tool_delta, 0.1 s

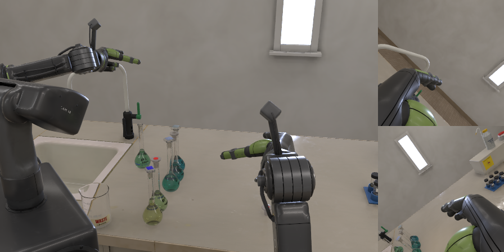R 115 360 740, -56 34 76, 80 -2 60, 96, tips 15 -12 123, 21 106 124, 4 106 125, -13 107 122, -28 104 102. L -201 307 1290, 78 29 56, 58 -1 -81, 96, tips 15 12 123, 24 -105 124, 6 -106 125, -10 -40 66, -22 -39 60. Camera 1641, -1 39 92, 100 1 0

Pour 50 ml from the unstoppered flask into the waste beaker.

R500500500500500500500 L465466524501499503500t500500500i500500500m500500500r500500500l501500500
